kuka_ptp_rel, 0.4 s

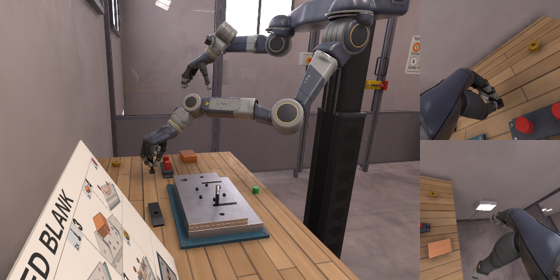R joints 38 91 -85 114 57 -107 109, 463 -168 1118, 3 3 -100, 78 -62 1, 96, tips 15 -12 123, 21 106 124, 4 106 125, -13 107 122, -28 104 102. L joints 5 41 -46 57 -4 -55 49, 657 69 882, 14 2 -99, -99 -10 -14, 2, tips 15 -37 124, 24 -54 126, 6 -54 125, -10 -41 61, -21 -40 55. Torso joints 679. Base. Camera 692 967 1212, -24 -93 -27, -97 24 3

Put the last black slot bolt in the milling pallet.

R: PTP_REL {A1 0.07, A2 -0.04, A3 -0.05, A4 -0.13, A5 -0.05, A6 0.14, A7 -0.14}
L: PTP_REL {A1 16.71, A2 -12.89, A3 -1.68, A4 25.89, A5 3.53, A6 -7.60, A7 -18.69}
L: GRIP(0.0)
